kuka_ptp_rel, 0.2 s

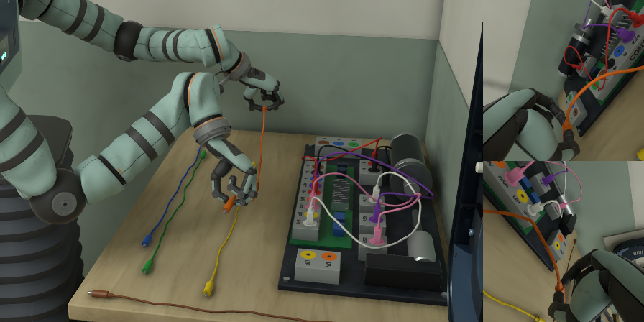R joints 27 0 -15 101 21 -144 85, 463 -206 947, -21 -32 -92, 86 -51 -2, 3, tips 15 27 91, 16 47 93, 5 38 53. L joints 51 34 -46 94 45 -103 73, 575 173 984, 14 36 -92, -99 11 -11, 3, tips 15 -27 90, 17 -47 92, 5 -37 53. Torso joints 331. Base. Camera 367 -1238 1484, 10 91 -40, 99 -11 1

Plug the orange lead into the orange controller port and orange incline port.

R: PTP_REL {A1 0.24, A2 -1.39, A3 2.24, A4 5.61, A5 4.02, A6 -0.94, A7 1.18}
R: GRIP(0.0)
L: PTP_REL {A1 -2.12, A2 0.97, A3 2.24, A4 4.34, A5 1.88, A6 0.01, A7 5.40}
L: GRIP(0.0)
